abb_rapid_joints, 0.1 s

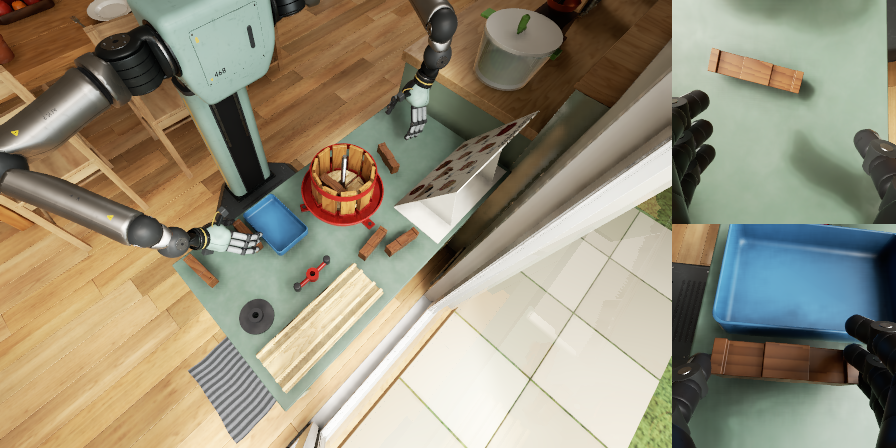R joints 96 80 -124 114 -39 26 114, 401 -267 41, 1 68 -73, 98 12 13, 99, tips 0 -64 146, 23 53 147, 0 53 147, -23 63 146. L joints 110 65 -115 98 -77 24 113, 485 360 133, -8 -29 -95, -98 18 3, 108, tips 0 64 145, 23 -62 147, 0 -62 146, -23 -62 146. Torso joints 657. Base. Camera 883 -360 912, -31 33 -89, 70 71 2
T_ROB_R: MoveAbsJ [95.6,80.4,-124.0,113.8,-39.5,26.1,114.4], vmax, fine, tool0;
T_ROB_R: g_MoveTo 99.2;
T_ROB_R: Set_thumb [0.0,-63.8,145.7];
T_ROB_R: Set_index [23.0,52.8,147.2];
T_ROB_R: Set_middle [0.0,53.1,147.2];
T_ROB_R: Set_ring [-23.0,62.9,145.8];
T_ROB_L: MoveAbsJ [110.3,65.0,-115.5,98.4,-76.8,23.9,113.1], vmax, fine, tool0;
T_ROB_L: g_MoveTo 108.0;
T_ROB_L: Set_thumb [0.0,63.9,145.3];
T_ROB_L: Set_index [23.0,-62.2,146.9];
T_ROB_L: Set_middle [0.0,-61.8,146.4];
T_ROB_L: Set_ring [-23.0,-62.0,146.5];
Set_torso [656.8];
Set_base [0.0,0.0,0.0];

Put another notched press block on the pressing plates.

T_ROB_R: MoveAbsJ [96.8,81.0,-122.9,114.9,-41.2,26.2,115.4], vmax, fine, tool0;
T_ROB_R: g_MoveTo 81.9;
T_ROB_R: Set_thumb [0.0,-52.8,146.7];
T_ROB_R: Set_index [23.0,48.8,147.1];
T_ROB_R: Set_middle [0.0,49.1,147.2];
T_ROB_R: Set_ring [-23.0,48.9,147.8];
T_ROB_L: MoveAbsJ [110.3,65.1,-115.5,98.4,-76.7,23.9,113.1], vmax, fine, tool0;
T_ROB_L: g_MoveTo 108.6;
T_ROB_L: Set_thumb [0.0,63.8,145.3];
T_ROB_L: Set_index [23.0,-62.1,147.0];
T_ROB_L: Set_middle [0.0,-61.3,146.8];
T_ROB_L: Set_ring [-23.0,-62.3,146.5];
